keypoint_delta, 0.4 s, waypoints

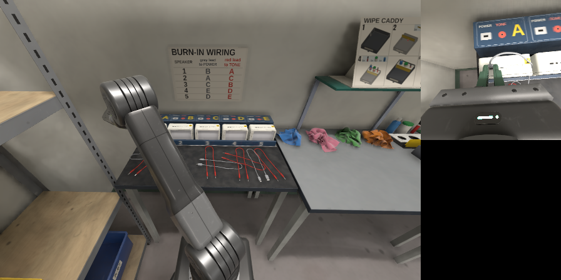R -379 470 772, 2 79 62, 100 0 -3, 11. Base. Head 3 38. Camera 623, 0 62 79, 100 0 0

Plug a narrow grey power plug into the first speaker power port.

R500515499509500498488500499 B500500500
